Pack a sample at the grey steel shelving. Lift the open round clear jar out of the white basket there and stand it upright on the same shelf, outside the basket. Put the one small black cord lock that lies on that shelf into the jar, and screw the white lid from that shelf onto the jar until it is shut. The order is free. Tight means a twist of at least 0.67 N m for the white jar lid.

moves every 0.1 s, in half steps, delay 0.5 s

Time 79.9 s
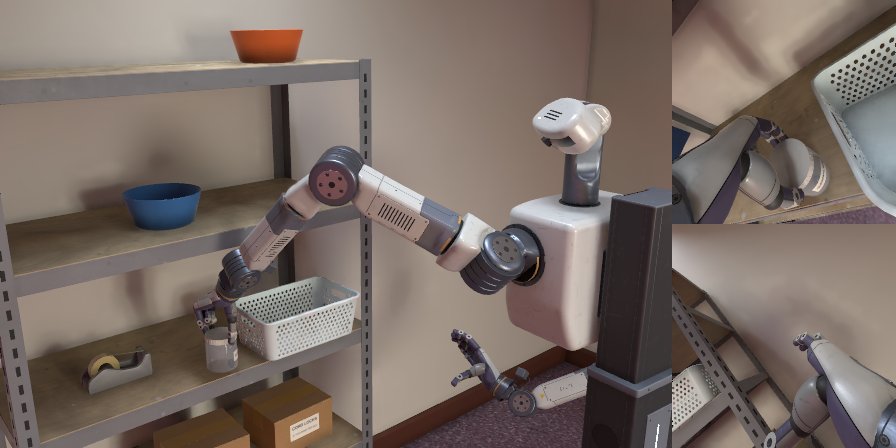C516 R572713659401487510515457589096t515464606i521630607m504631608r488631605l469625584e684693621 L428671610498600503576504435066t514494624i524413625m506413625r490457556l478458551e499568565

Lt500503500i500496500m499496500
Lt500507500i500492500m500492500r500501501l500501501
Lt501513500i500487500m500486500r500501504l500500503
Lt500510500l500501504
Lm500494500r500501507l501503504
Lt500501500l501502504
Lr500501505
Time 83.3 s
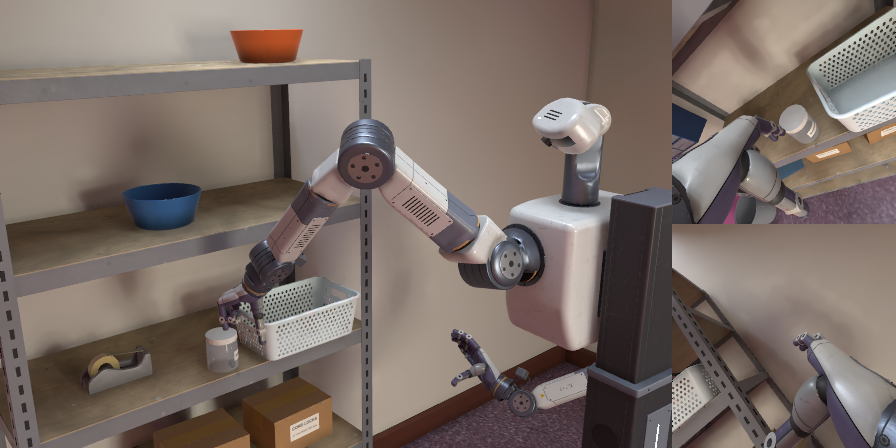C516 R572713659401487510515457589096t515464606i521630607m504631608r488631605l469625584e684693621 L447659586498600503576504435096t515509624i524397625m506398625r490460566l478461559e512553536

hold
hold
hold
hold
hold
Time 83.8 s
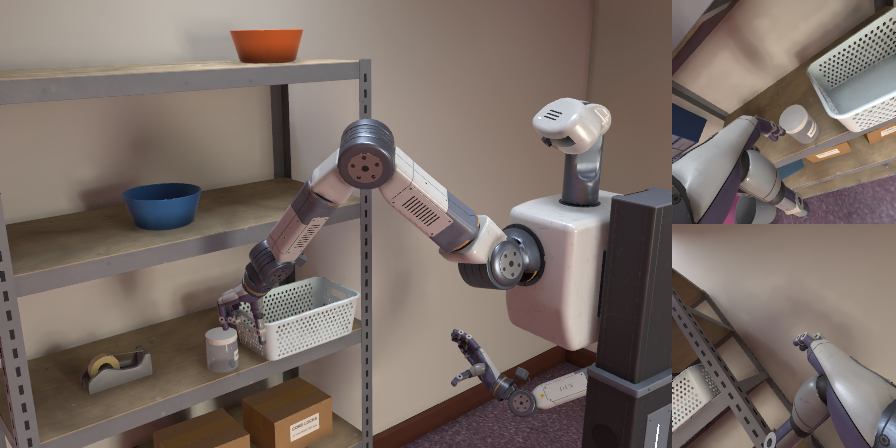C516 R572713659401487510515457589096t515464606i521630607m504631608r488631605l469625584e684693621 L447659586498600503576504435096t515509624i524397625m506398625r490460566l478461559e512553537

done
